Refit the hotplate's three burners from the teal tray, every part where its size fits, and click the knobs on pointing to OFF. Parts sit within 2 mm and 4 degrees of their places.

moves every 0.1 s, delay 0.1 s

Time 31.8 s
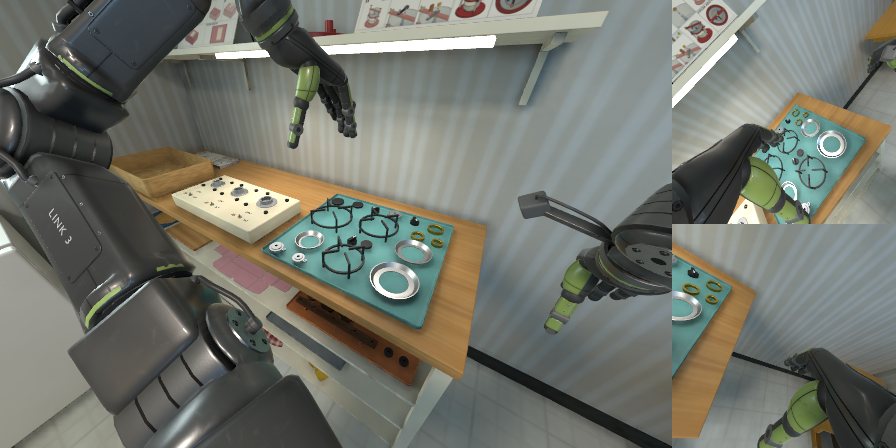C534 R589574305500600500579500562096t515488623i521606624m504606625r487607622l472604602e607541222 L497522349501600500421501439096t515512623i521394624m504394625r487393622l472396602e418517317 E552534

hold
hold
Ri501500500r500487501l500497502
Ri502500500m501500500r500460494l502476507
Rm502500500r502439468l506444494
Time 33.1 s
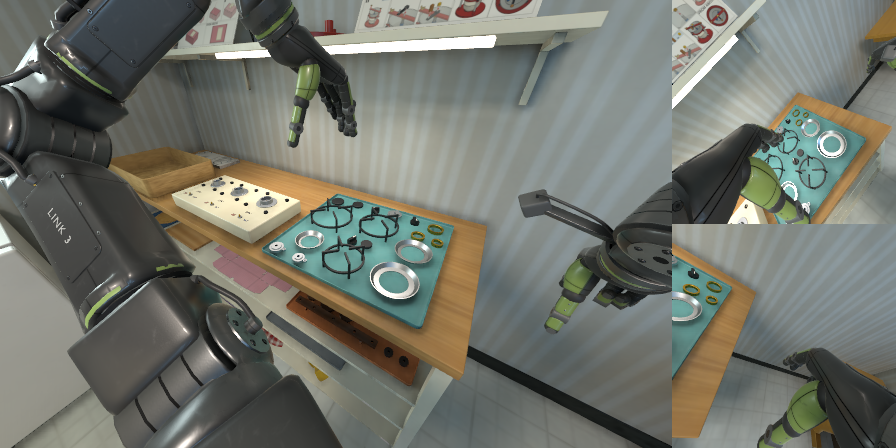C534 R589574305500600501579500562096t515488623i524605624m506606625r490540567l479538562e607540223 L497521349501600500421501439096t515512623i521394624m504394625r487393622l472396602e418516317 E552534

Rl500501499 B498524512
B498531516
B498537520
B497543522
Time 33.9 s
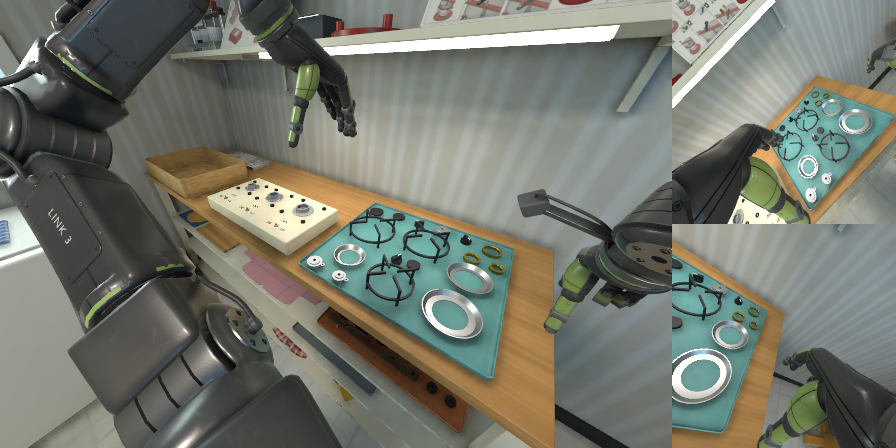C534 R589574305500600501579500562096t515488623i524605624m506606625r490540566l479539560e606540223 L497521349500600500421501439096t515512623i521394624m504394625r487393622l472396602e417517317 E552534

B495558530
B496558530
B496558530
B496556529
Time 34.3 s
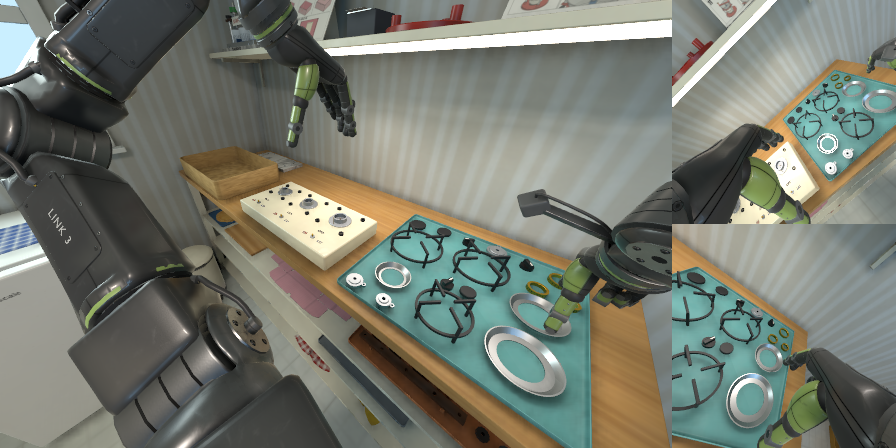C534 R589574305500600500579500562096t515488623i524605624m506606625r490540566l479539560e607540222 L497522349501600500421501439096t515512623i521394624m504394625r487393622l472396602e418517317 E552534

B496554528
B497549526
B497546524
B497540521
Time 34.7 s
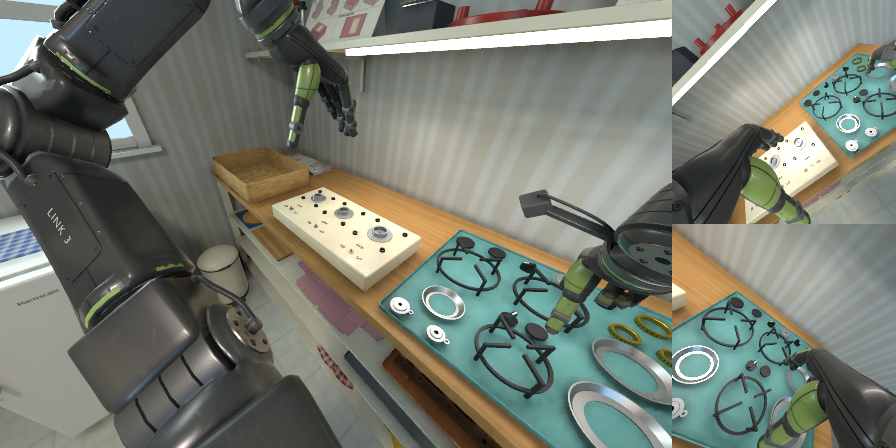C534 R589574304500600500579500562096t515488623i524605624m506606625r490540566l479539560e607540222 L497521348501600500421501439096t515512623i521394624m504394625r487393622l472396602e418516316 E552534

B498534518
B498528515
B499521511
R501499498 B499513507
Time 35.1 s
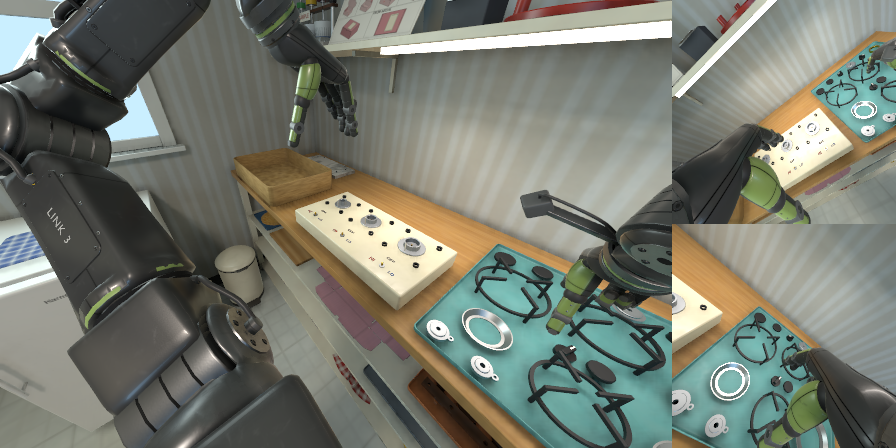C534 R590574304500600500579500562096t515488623i524605624m506606625r490540566l479539560e608540221 L497521348501600500421501439096t515512623i521394624m504394625r487393622l472396602e419516316 E552534

B500506503
B501504502
B503508504
B505516509
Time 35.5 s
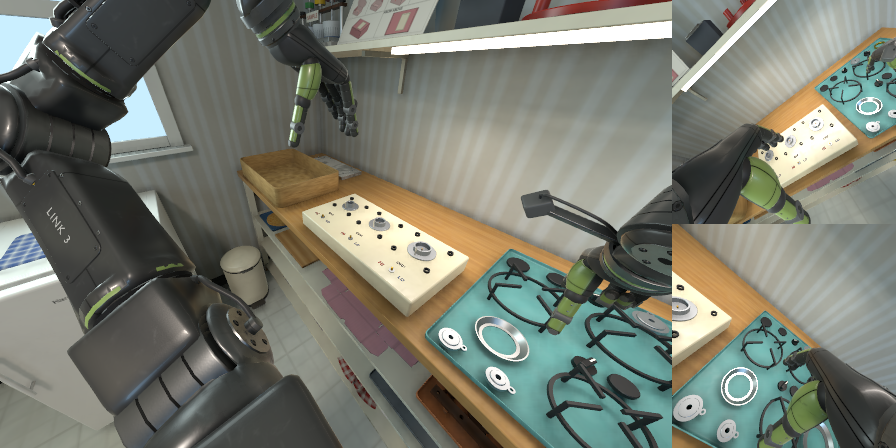C534 R590574304500600501579500562096t515488623i524605624m506606625r490540566l479539560e607541222 L497521348501600500421501439096t515512623i521394624m504394625r487393622l472396602e418516316 E552534

B507525514
B510533518
B512539520
B513544523
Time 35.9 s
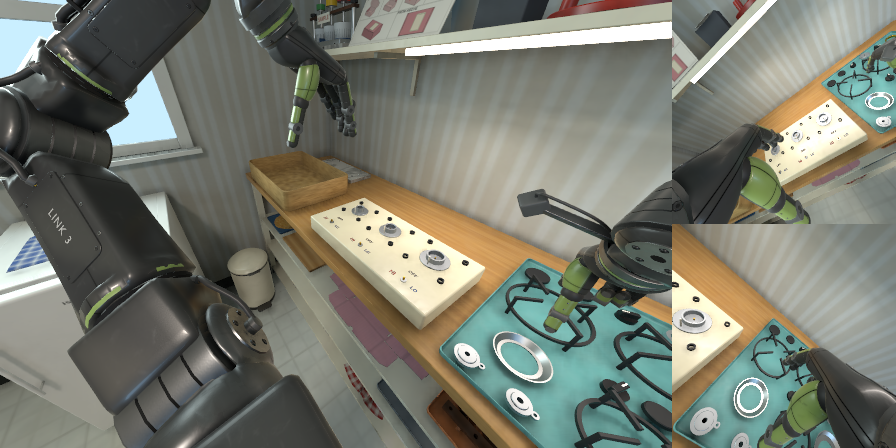C534 R589574305500600501579500562096t515488623i524605624m506606625r490540566l479539560e606540224 L497521349500600501421501439096t515512623i521394624m504394625r487393622l472396602e417517318 E552534

B513548526
B514551528
B516554529
B516557530
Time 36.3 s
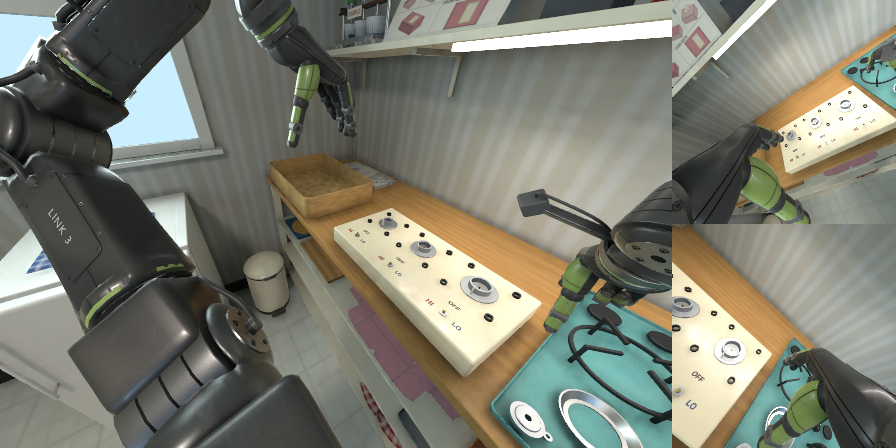C534 R589574305500600501579500562096t515488623i524605624m506606625r490540566l479539560e606540223 L497521349500600500421501439096t515512623i521394624m504394625r487393622l472396602e417517317 E552534

B516558531
B516558531
B516556531
B515554530
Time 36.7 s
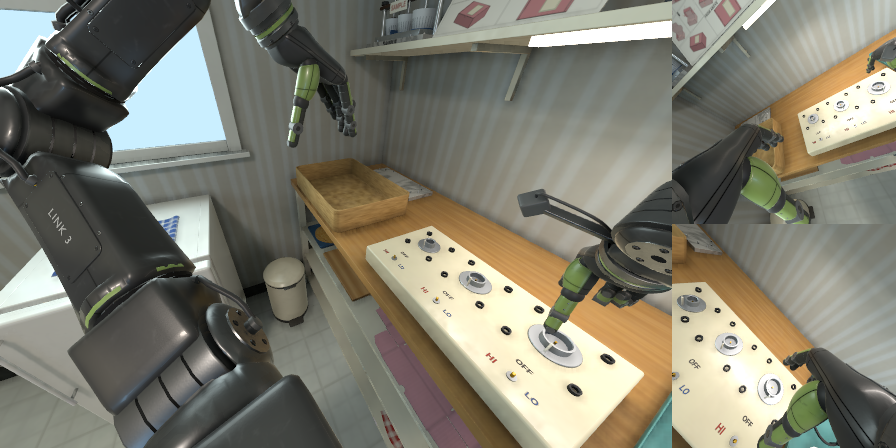C534 R589574305500600500579500562096t515488623i524605624m506606625r490540566l479539560e607540222 L497522349501600500421501439096t515512623i521394624m504394625r487393622l472396602e418516316 E552534

B515551528
B514546525
B512542522
B510536519
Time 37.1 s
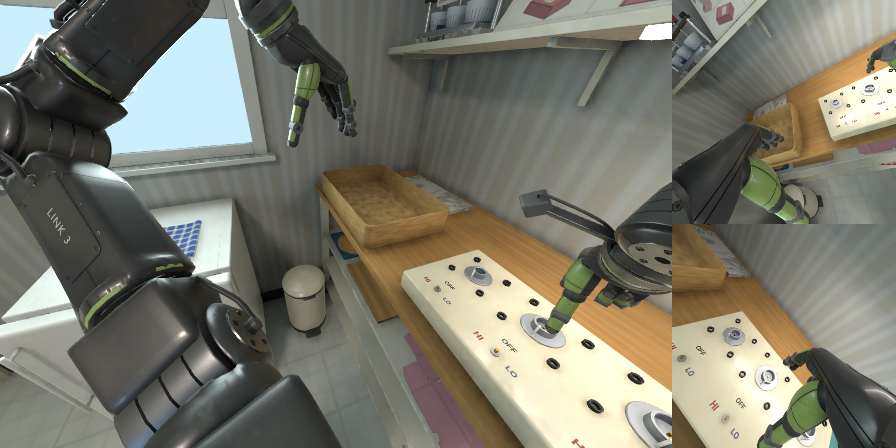C534 R589574304500600500579500562096t515488623i524605624m506606625r490540566l479539560e607540222 L497521348501600500421501439096t515512623i521394624m504394625r487393622l472396602e418516316 E552534

B509529515
B507522512
B504514508
B502506504
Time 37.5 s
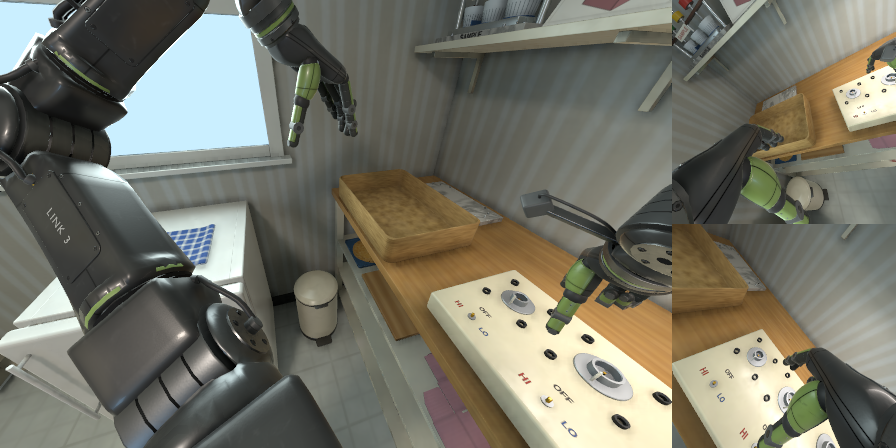C535 R589574304500600500579500562096t515488623i524605624m506606625r490540566l479539560e608540221 L497521348501600500421501439096t515512623i521394624m504394625r487393622l472396602e418516315 E552534

hold
hold
hold
hold
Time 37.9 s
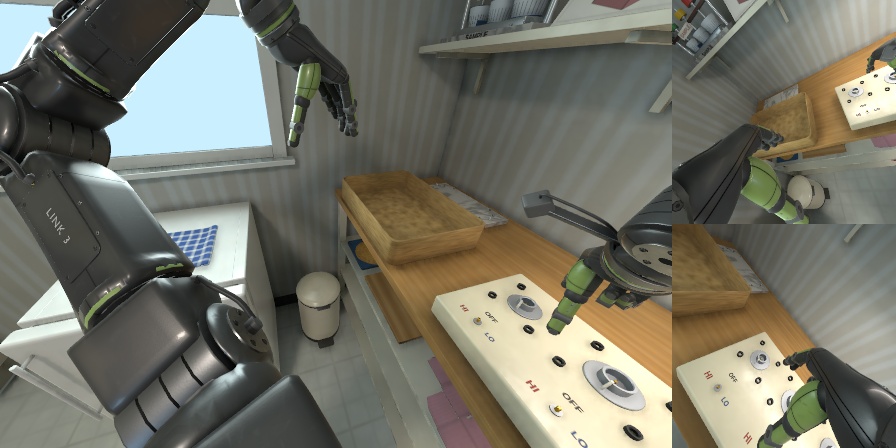C534 R589574304500600501579500562096t515488623i524605624m506606625r490540566l479539560e607540222 L497521348500600501421501439096t515512623i521394624m504394625r487393622l472396602e418516316 E552534

R499499501
L499499499 E491501
E470503
E440506
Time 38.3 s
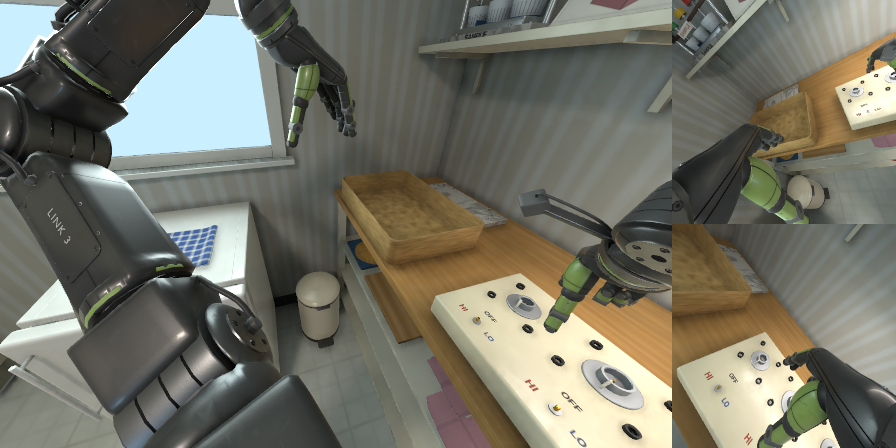C534 R589574305500600500578500562096t515488623i524605624m506606625r490540566l479539560e607540223 L496522349501600500421501438096t515512623i521394624m504394625r487393622l472396602e417516316 E551534

E409510
E381513
E360515
E347517
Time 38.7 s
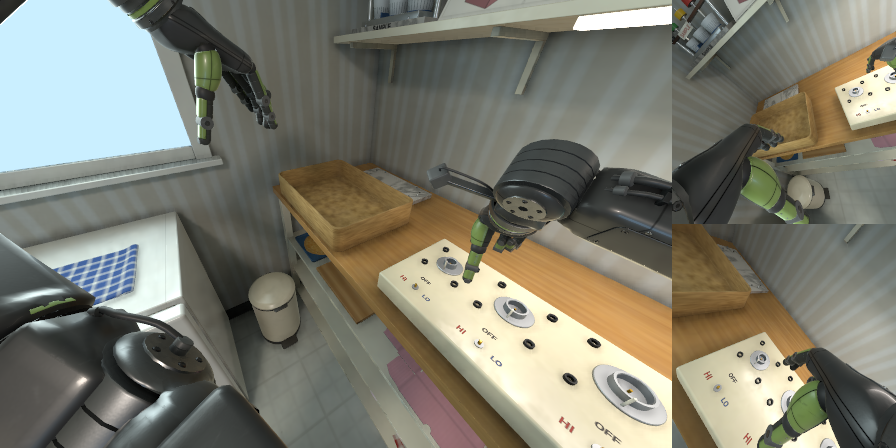C536 R559573331500600500553500585096t515488623i524605624m506606625r490540566l479539560e603540259 L457521341500600500446501416096t515512623i521394624m504394625r487393622l472396602e393516284 E532536

E344517
R501499498 E350516
E365515
E388512
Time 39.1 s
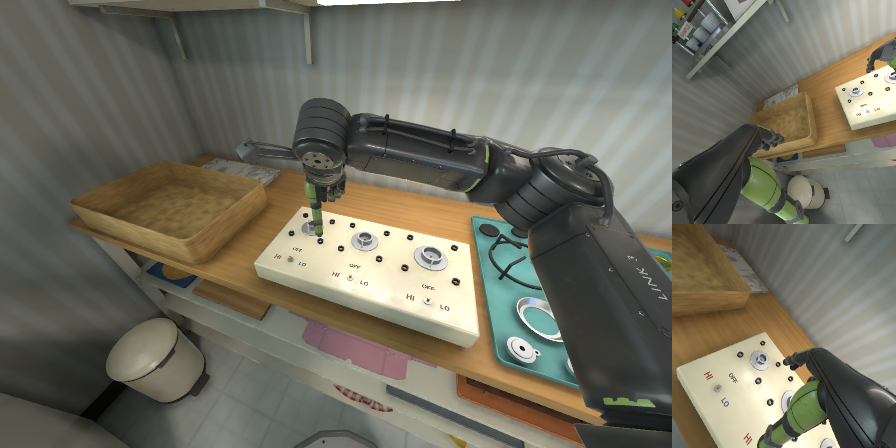C541 R483571345499600500490500599096t515488623i524605624m506606625r490540566l479539560e562538316 L396519290500600501510501400096t515512623i521394624m504394625r487393622l472396602e381514206 E494540

E418509
E452505
hold
hold
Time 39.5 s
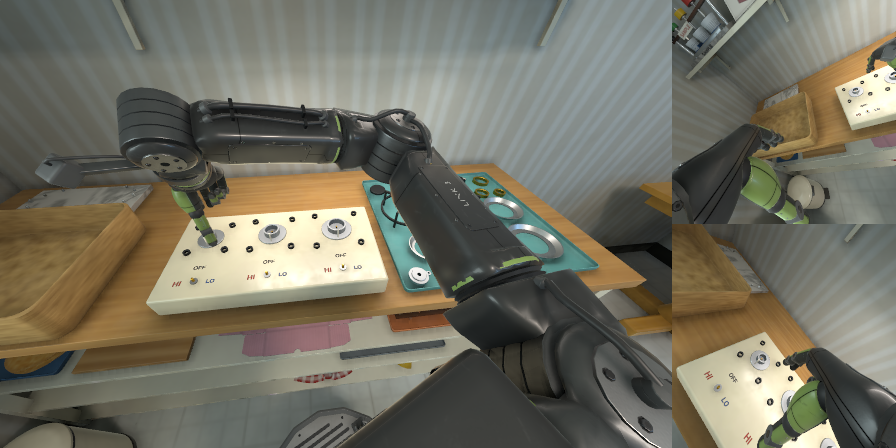C543 R438570329499600500451500587096t515488623i524605624m506606625r490540566l479539560e522537334 L381518244500600501549501413096t515512623i521394624m504394625r487393622l472396602e400513161 E470543

hold
hold
hold
hold
R510496502499499500500t500505501i500493501m500494500
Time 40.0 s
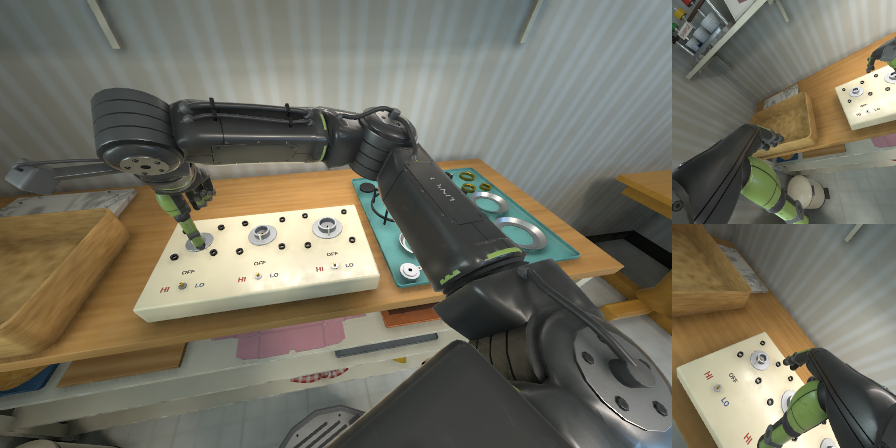C543 R435570327499600500448500586096t515488623i524605624m506606625r490540566l479539560e519537335 L380518241500600501551501414096t515512623i521394624m504394625r487393622l472396602e402513159 E468543

R520492505499498499500t500512501i500485501m500488500
R536487510498497498500t500512501i500486501m500488500
R550485513496496498500t500513500i500489500m500488500
R558486515496496498500t500512500i500489500m500488500
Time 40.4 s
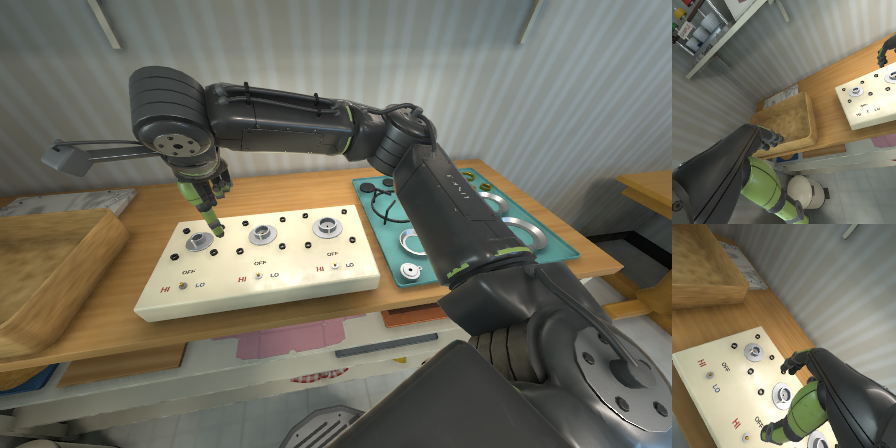C543 R446567330501600497445503584078t515499624i524591626m506595625r490540566l479539560e527537337 L380518241500600501551501414096t515512623i521394624m504394625r487393622l472396602e403513159 E468543

R561488516496495497500t500513500i500489500m500488500e557501505
R562489517496494496500t500513500i500489500m500488500
R562491517495494496500t500511500i500488500m500488500
R563493517495495496500t500510500i500488500m500488500
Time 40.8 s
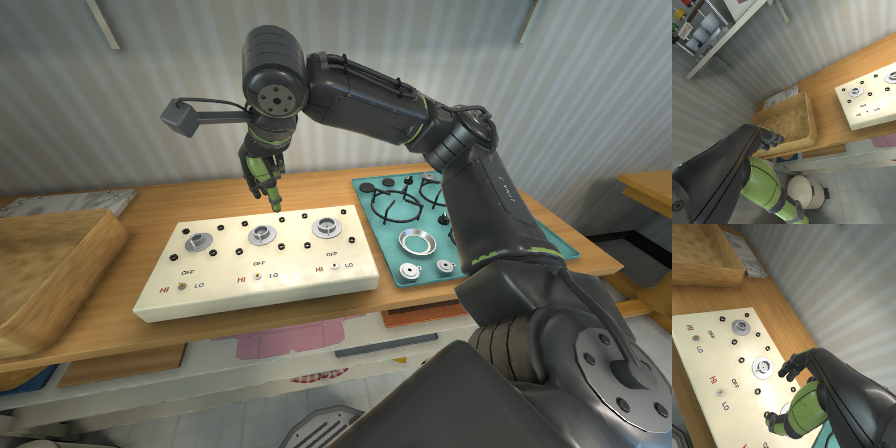C543 R472562337506600492439510579049t515514624i524578626m506580625r490540566l479539560e551538339 L380518241500600501551501414096t515512623i521394624m504394625r487393622l472396602e402513158 E468543

R562495516496495497500t500509500i500487500m500488500
R563495517496495497500t500509500i500494500m500489500
R562496517496494496500t500509500i500495500m500495500
R563497517496494496500t500503500m500496500 L501499500
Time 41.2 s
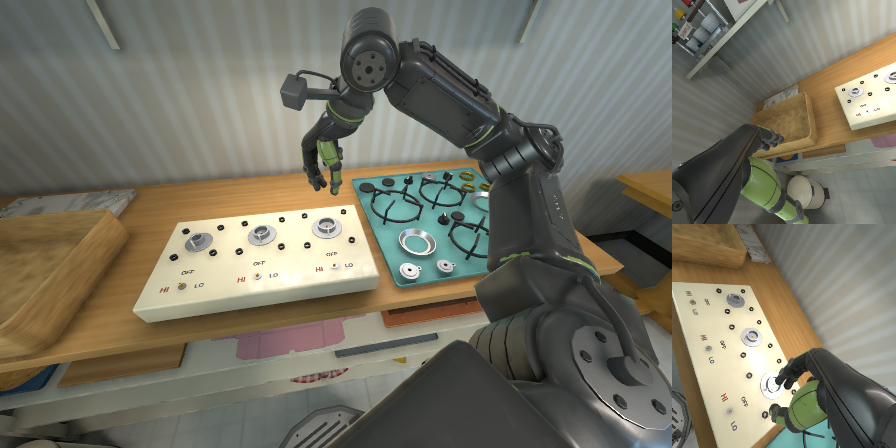C543 R499560344511598487434517573025t515525624i524565626m506566626r490540566l479539560e575543334 L380518241500600501551501414096t515512623i521394624m504394625r487393622l472396602e402513158 E468543

R562498517496495496500t500504500e541506476
R561499516496495496500t501508498i499494498m500494498r500500499l500500499e537505475
R561499516497494496500t500502500i500499500m500499500r501500500l500500499
R561501517497494495500r500500501l501500500
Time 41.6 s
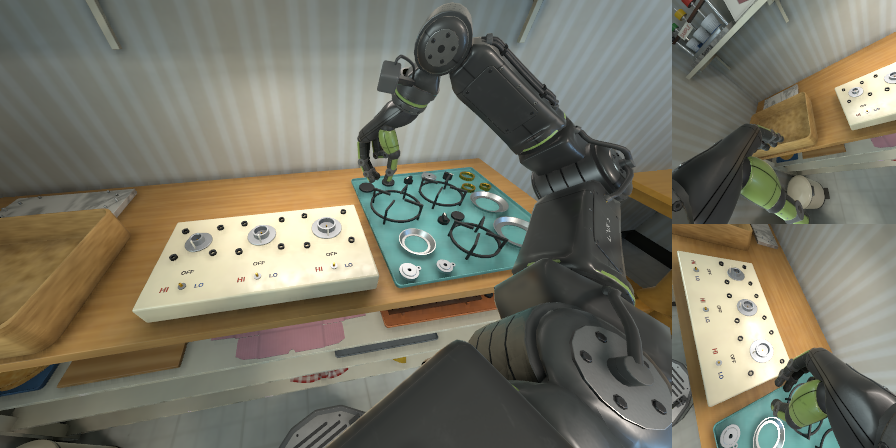C543 R527559351518597482429525566013t516532624i523561625m506561625r490540566l479539559e594547324 L380518241500600501551501414096t515512623i521394624m504394625r487393622l472396602e402513158 E468543

R560504517497494495500r500500501l500500501
R561507517497494496500i500501500
R561510517497495496500
R559513516497495495500
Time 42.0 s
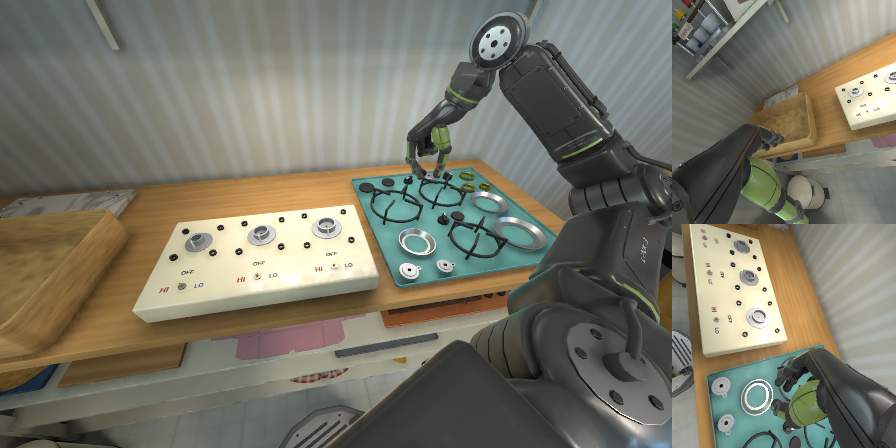C543 R554562358525595479425532558017t515531624i524562626m506562625r490540566l479539560e604550314 L380518241500600501551501414096t515512623i521394624m504394625r487393622l472396602e401513158 E468543

R558517515497494495500
R557521516498494495500
R555525515498494495500
R553529514498495496500
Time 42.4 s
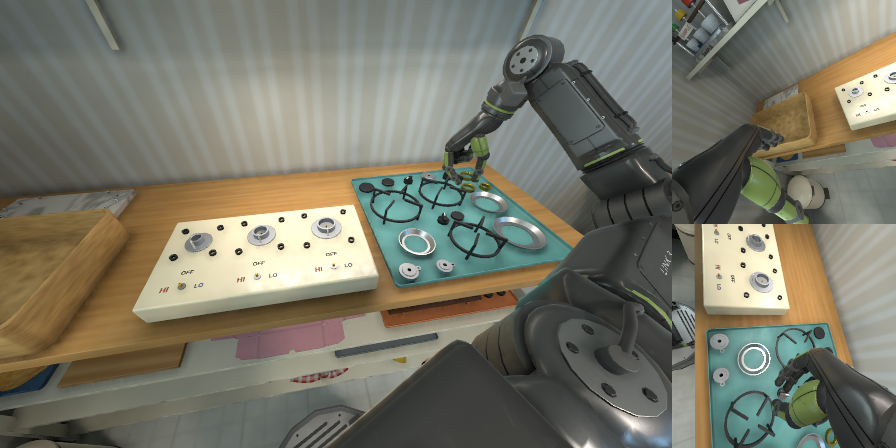C543 R581570365533592478424540551017t515531624i524562625m506563625r490540566l478539560e610552307 L380518241500600501551501414096t515512623i521394624m504394625r487393622l472396602e401513158 E468543

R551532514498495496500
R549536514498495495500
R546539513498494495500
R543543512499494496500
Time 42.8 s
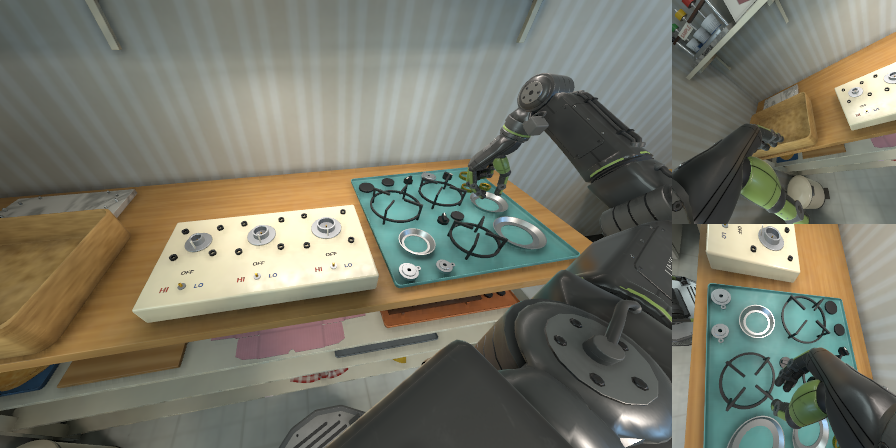C543 R603586371540589476423546543017t515531624i524562625m506563625r490540566l478539560e611552304 L380518241500600501551501414096t515512623i521394624m504394625r487393622l472396602e401513158 E468543

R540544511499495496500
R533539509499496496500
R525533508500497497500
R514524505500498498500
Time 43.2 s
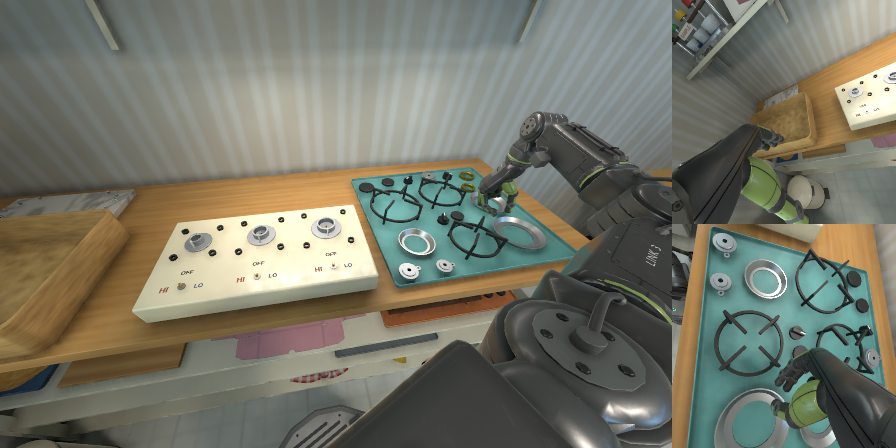C543 R621604375546586477423551537017t515531624i524562625m506563625r490540567l478539560e610554307 L380518241500600501551501414096t515512623i521394624m504394625r487393622l472396602e401513158 E468543

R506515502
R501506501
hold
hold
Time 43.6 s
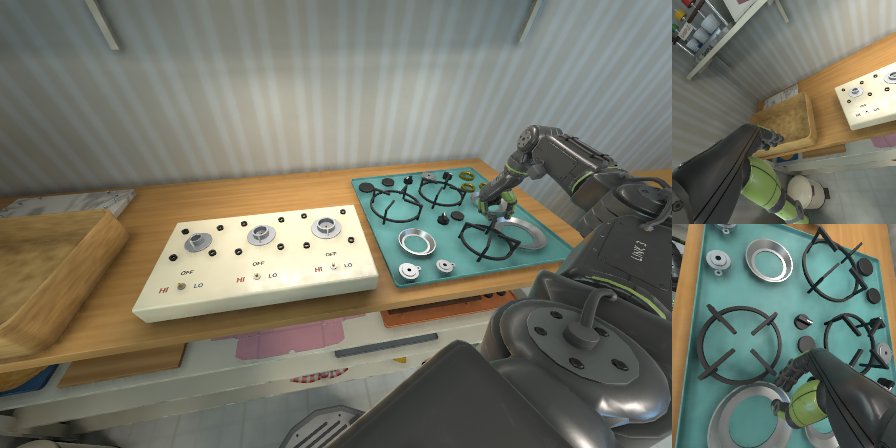C543 R624610376547585477423552536017t515531624i524562625m506563625r490540567l478539560e608555309 L380518241500600501551501414096t515512623i521394624m504394625r487393622l472396602e401513158 E468543

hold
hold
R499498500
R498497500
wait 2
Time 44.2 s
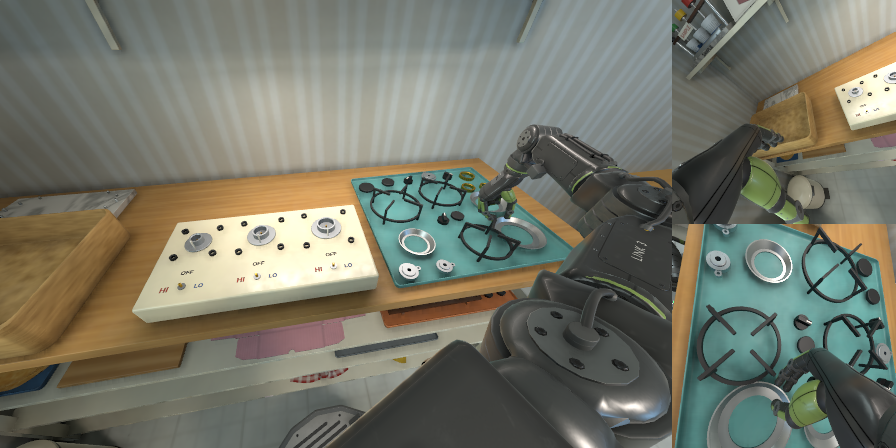C543 R623610376547585478423552536017t515531624i524562625m506563625r490540567l478539560e608555309 L380518241500600501551501414096t515512623i521394624m504394625r487393622l472396602e401513158 E468543

hold
R499504502501499500500t500502500i500499500m500499500
R498510503501499501500
R498513503
R499514502
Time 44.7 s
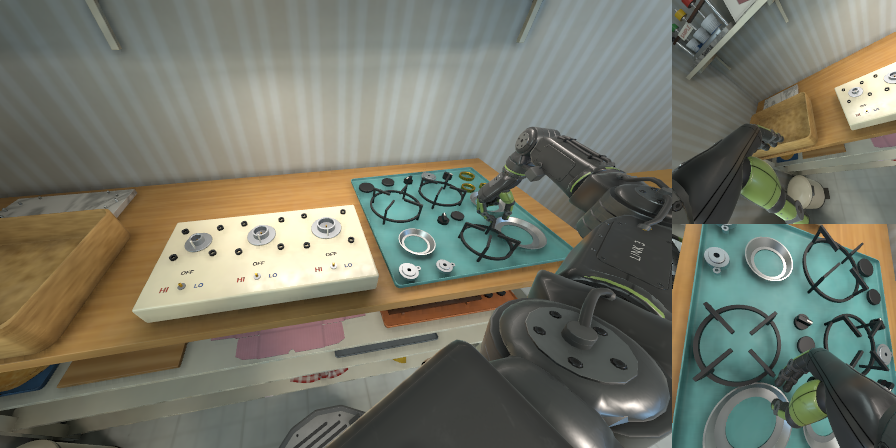C543 R623612377547586479422552536015t515532624i524562625m506562625r490540567l478539560e608555309 L380518241500600501551501414096t515512623i521394624m504394625r487393622l472396602e401513158 E468543

R499512501
R499508500
R499505499
R499502499
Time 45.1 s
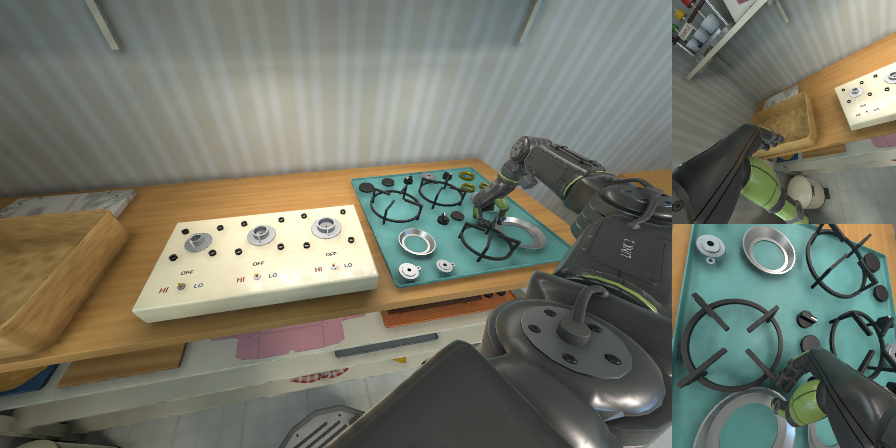C543 R623618378547586479422551536014t515532624i524561625m506562625r490540567l478539560e607556310 L380518241500600501551501414096t515512623i521394624m504394625r487393622l472396602e401513158 E468543

R499500500
hold
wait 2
R500501500
hold
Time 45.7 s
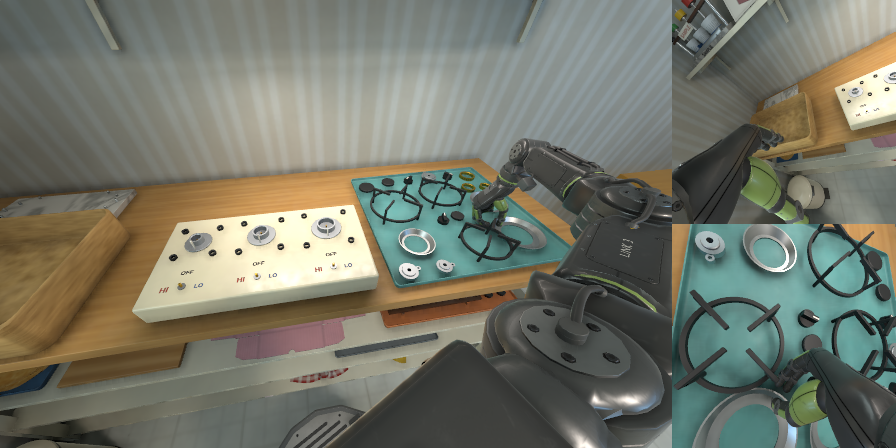C543 R623619378547586479422551536014t515532624i524561625m506562625r490540567l478539560e607556310 L380518241500600501551501414096t515512623i521394624m504394625r487393622l472396602e401513158 E468543

R500501499
R501501499500500500500
hold
Rm501501500
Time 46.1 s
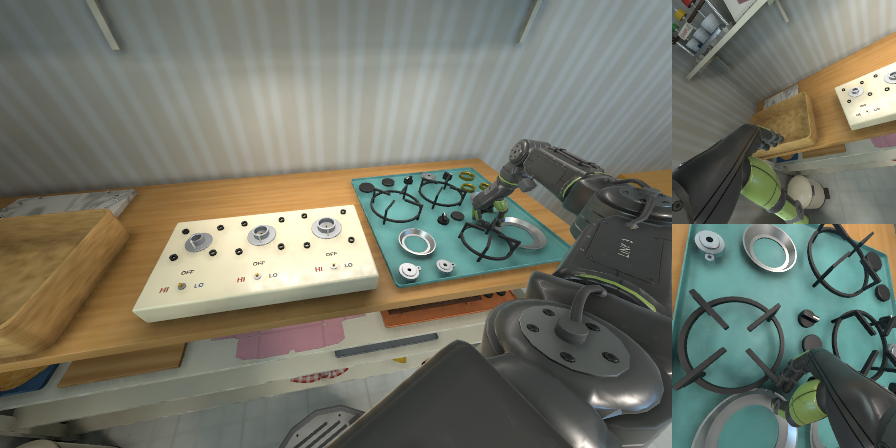C543 R623619378546586479422551536013t515532624i524560625m506561625r490540567l478539560e607556310 L380518241500600501551501414096t515512623i521394624m504394625r487393622l472396602e401513159 E468543

Ri500502500
hold
Rt500505500i500497501m500496501
R500501499i500497501
R500503499t500505500i500496500m500495500
R501503499t500505500i500495500m500494500
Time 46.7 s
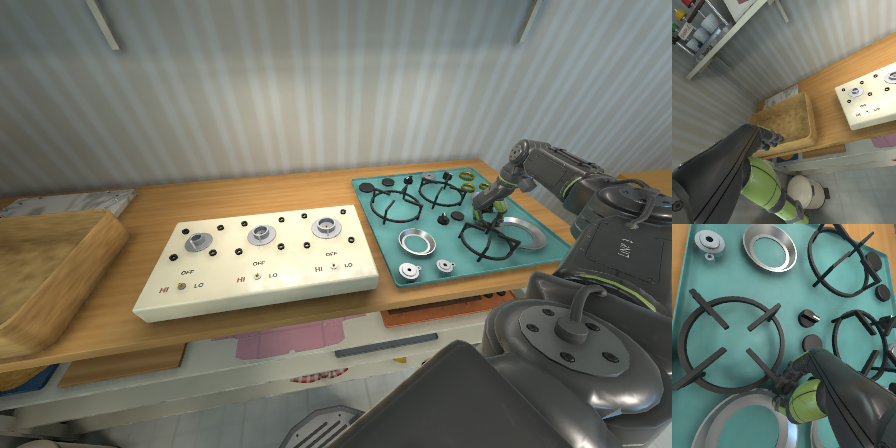C543 R623619378546586479422551536006t515536625i523557625m506557626r490540567l478539560e607556310 L380518241500600501551501414096t515512623i521394624m504394625r487393622l472396602e401513158 E468543

R501503500t500500499i501496500m500494500
R500502500t500500499i501496500
Rt500507498i500500499m500498499r500500499l500500499
Rt502525490i498493496m499492494r500500497l501500498
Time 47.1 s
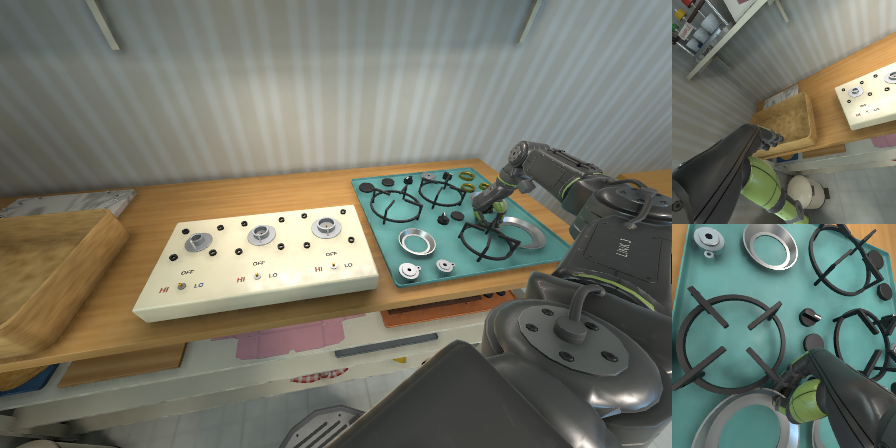C543 R623620378546586479422551536000t515536624i524551625m506551626r490540566l478539560e607557311 L380518241500600501551501414096t515512623i521394624m504394625r487393622l472396602e401513158 E468543

Rt505541479i496486492m498485489l501500497
Rt507544472i495481489m498481486r500500497
Rt507542473r500500497l501500497
Ri496480489m498480487r500500497
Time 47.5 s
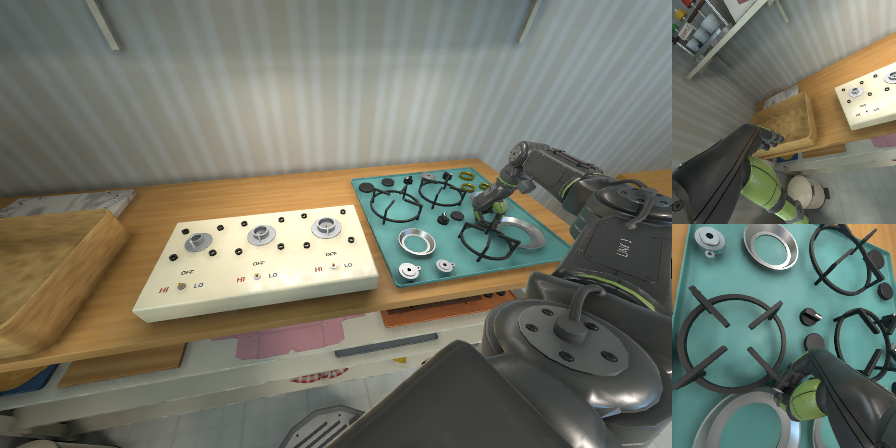C543 R624620378547586479422551536000t515541623i523551624m506551624r490540563l479539557e607557311 L380518241500600501551501414096t515512623i521394624m504394625r487393622l472396602e401513159 E468543

Rt507541474r500500497l501500498
R499499500r500500497l500500498
R499492500
R498481500r500501497l500500498
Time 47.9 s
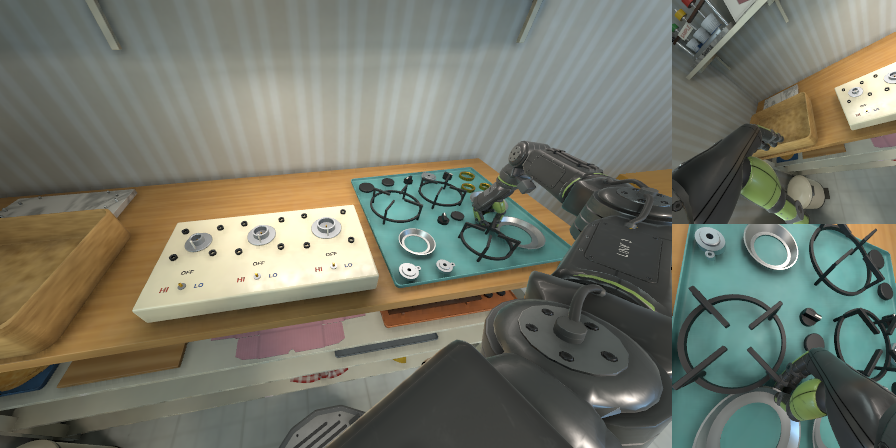C543 R623620377547586479422551536000t515541623i523551624m506551624r490540560l479539554e607557310 L380518241500600501551501414096t515512623i521394624m504394625r487393622l472396602e401513158 E468543

R490466499
R479454498500499500500
R466450497m498481487r499501499l500501499
R456454496500498499500
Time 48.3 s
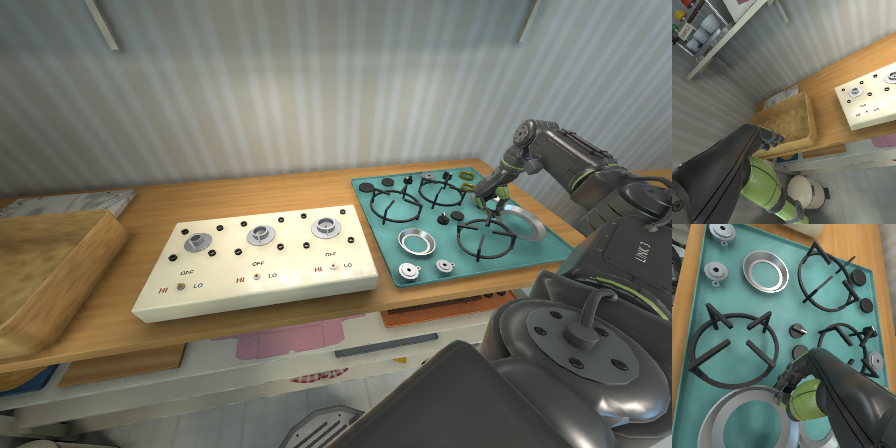C543 R617605377546586480421551535000t515541623i523551624m506551624r491541558l479539553e608554308 L380518241500600501551501414096t515512623i521394624m504394625r487393622l472396602e401513158 E468543

R449460496
R447467496499498500500r500501499l500501499
R444474496499498500500
R441479496499498500500
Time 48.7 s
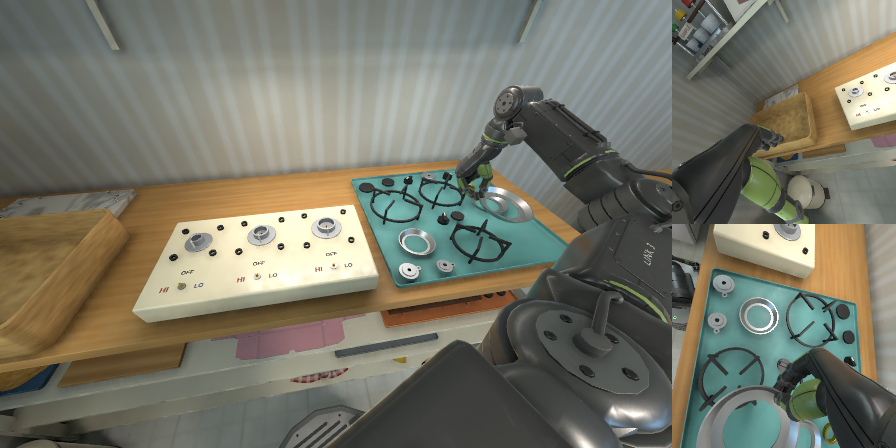C543 R599589376547586481421551533000t515541624i523551624m506551624r490541557l478540552e608553310 L380518241500600501551501414096t515512623i521394624m504394625r487393622l472396602e401513159 E468543

R438483495499498500500
R438487495500498500500e482499519
R437490495500498500500e480498520 Le500500499
R437494494500498500500e476499522
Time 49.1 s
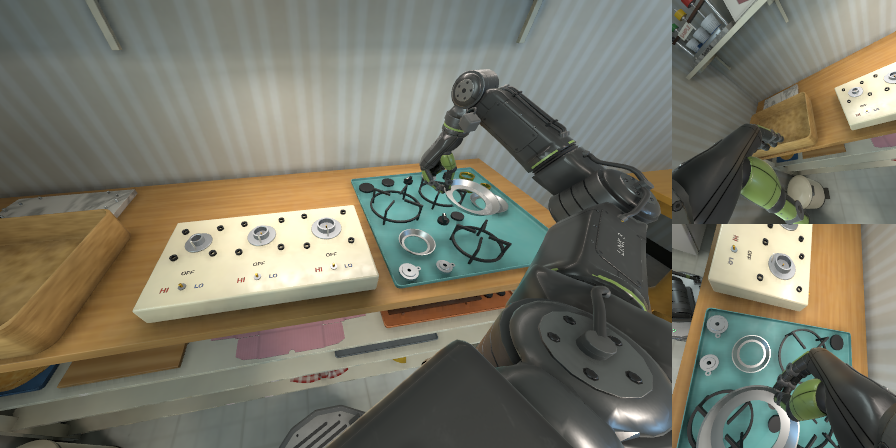C543 R569582374548586483420551530000t515541624i523551624m506551624r490542556l478541551e602554317 L380518241500600501551501414096t515512623i521394624m504394625r487393622l472396602e401514158 E468543

R438497494500498500500e473499522
R437498494499498500500
R436499495500498500500
R438500495500498500500
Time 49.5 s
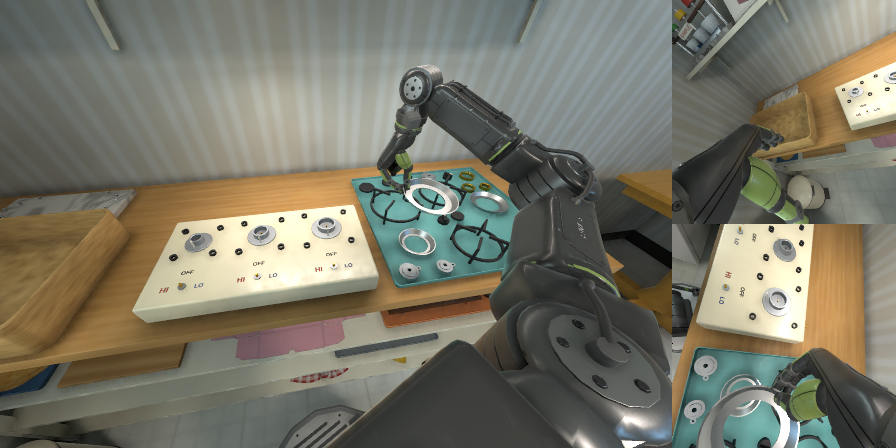C543 R541580372549586484419552527000t515541624i523551624m506551624r490542556l478541551e590553327 L380518241500600501551501414096t515512623i521394624m504394625r487393622l472396602e402513158 E468543

R438501494500498500500
R438501494500498500500
R439502494500498500500
R439503495500497500500e451496513
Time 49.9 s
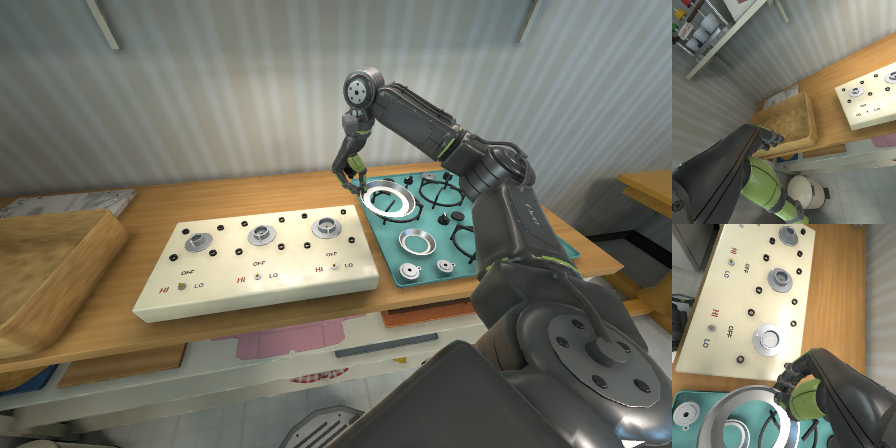C543 R514581370550585485418552525000t515541624i523551624m506551624r490542556l478541551e572554336 L380518241500600501551501414096t515512623i521394624m504394625r487393622l472396602e402513158 E468543

R439504495e449496510
R441504494501498500500e450497506
R448505494e453498503
R459505496500498500500e461497500
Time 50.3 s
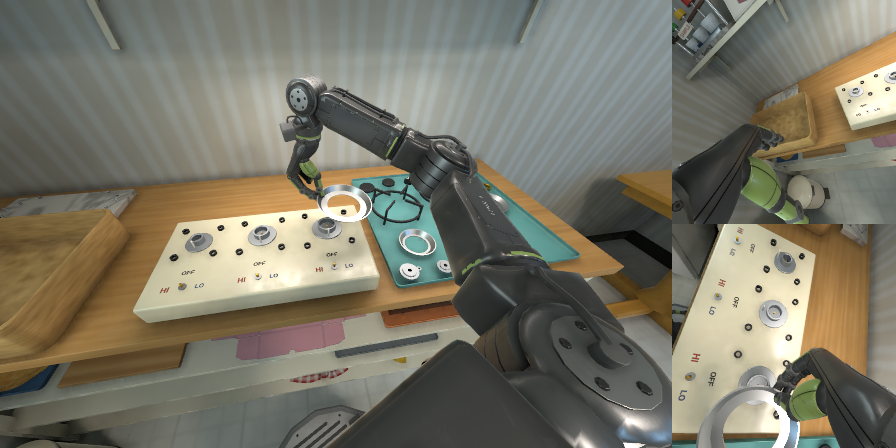C543 R487584368551585487418552522000t515541624i523551624m506551624r490542556l478541551e550553341 L380519241500600501551501414096t515512623i521394624m504394625r487393622l472396602e402513158 E468543

R476507497e476502499
R491507499e492504499
R499504500
hold
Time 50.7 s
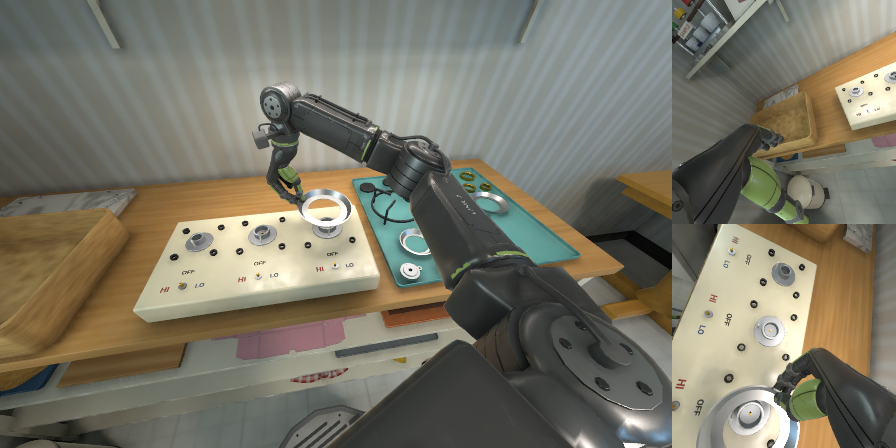C543 R477587367551585487418553521000t515541624i523551624m506551624r490542556l478541551e539553341 L380518241500600501551501414096t515512623i521394624m504394625r487393622l472396602e402513158 E468543

R501500499
hold
hold
hold
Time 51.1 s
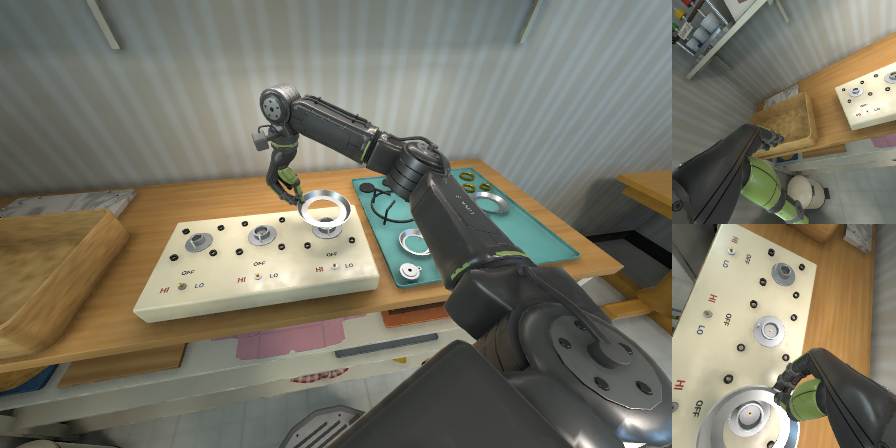C543 R477587367551585487417553521000t515541624i523551624m506551624r490542556l478541551e539553341 L380518241500600501551501414096t515512623i521394624m504394625r487393622l472396602e402513158 E468543

R503499500t506541474m498482488r500501499l500501500
R505499500
hold
hold
